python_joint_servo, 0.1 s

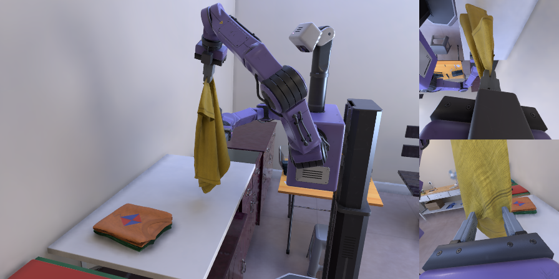R joints 81 48 95 119 142 24 -72, 422 72 226, 0 99 -14, 100 0 0, 56. L joints 164 44 59 88 4 -109 166, 419 161 489, 23 -42 -88, 97 0 25, 3. Torso joints 670. Base. Camera 99 1202 610, 28 -91 -30, -96 -29 0
right.servo_j([1.408, 0.834, 1.651, 2.077, 2.472, 0.420, -1.248])
right.gripper.move(0.056)
left.servo_j([2.868, 0.761, 1.035, 1.538, 0.073, -1.906, 2.904])
left.gripper.move(0.003)
torso.move(0.670)
base.move(0.000, 0.000, 0.000)

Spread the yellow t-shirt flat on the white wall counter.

right.servo_j([1.381, 0.900, 1.687, 2.101, 2.481, 0.474, -1.289])
left.servo_j([2.867, 0.759, 1.035, 1.535, 0.074, -1.906, 2.904])
